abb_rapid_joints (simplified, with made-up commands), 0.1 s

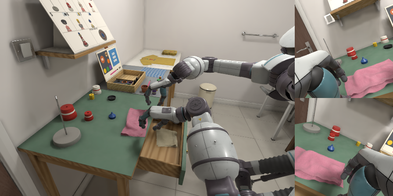R joints 110 51 -74 121 47 -76 75, 746 -108 871, 9 17 -98, 100 -1 9, 40, tips 21 28 153, 30 88 155, 5 89 154. L joints 87 47 -56 133 15 -86 78, 723 106 874, 42 -15 -90, -90 -16 -40, 36, tips 22 -29 153, 30 -86 154, 6 -86 155. Torso joints 285. Base. Camera 611 691 1359, 19 -85 -49, -97 -24 3
T_ROB_R: MoveAbsJ [110.1,50.6,-73.5,121.4,46.5,-75.6,74.6], v10, fine, tool0;
T_ROB_R: g_MoveTo 39.7;
T_ROB_R: Set_thumb [20.9,28.2,153.1];
T_ROB_R: Set_index [29.6,88.0,154.5];
T_ROB_R: Set_middle [5.3,88.5,154.4];
T_ROB_L: MoveAbsJ [86.6,46.6,-55.9,132.7,14.7,-85.6,78.4], v10, fine, tool0;
T_ROB_L: g_MoveTo 36.3;
T_ROB_L: Set_thumb [21.6,-29.5,153.4];
T_ROB_L: Set_index [30.2,-86.0,154.4];
T_ROB_L: Set_middle [5.7,-86.3,154.7];
Set_torso [285.1];
Set_base [0.0,0.0,0.0];

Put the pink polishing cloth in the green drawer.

T_ROB_R: MoveAbsJ [110.1,50.7,-73.5,121.4,46.6,-75.5,74.3], v10, fine, tool0;
T_ROB_R: g_MoveTo 40.4;
T_ROB_R: Set_thumb [21.0,27.0,153.2];
T_ROB_R: Set_index [29.6,89.1,154.5];
T_ROB_R: Set_middle [5.3,89.1,154.4];
T_ROB_L: MoveAbsJ [86.5,46.6,-56.0,132.8,14.2,-85.5,78.5], v10, fine, tool0;
T_ROB_L: g_MoveTo 35.8;
T_ROB_L: Set_thumb [21.5,-30.5,153.4];
T_ROB_L: Set_index [30.2,-86.1,154.4];
T_ROB_L: Set_middle [5.4,-86.0,155.0];
